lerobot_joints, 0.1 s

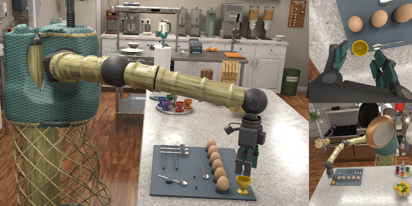R joints 105 48 59 47 -69 -82 -164, 907 -662 106, 0 0 -100, 36 93 0, 66. Torso joints 686. Base. Camera 750 -1898 665, -13 95 -28, 99 15 4
{"j1.pos": 104.8, "j2.pos": 48.1, "j3.pos": 58.7, "j4.pos": 47.4, "j5.pos": -68.9, "j6.pos": -82.1, "j7.pos": -163.8, "grip.pos": 59, "t1.pos": 685.9, "forward.pos": 0.0, "left.pos": 0.0, "turn_left.pos": 0.0}

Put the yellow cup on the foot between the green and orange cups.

{"j1.pos": 103.8, "j2.pos": 48.3, "j3.pos": 58.3, "j4.pos": 47.8, "j5.pos": -68.6, "j6.pos": -80.7, "j7.pos": -163.7, "grip.pos": 59, "t1.pos": 685.8, "forward.pos": -0.1, "left.pos": 0.0, "turn_left.pos": 0.0}
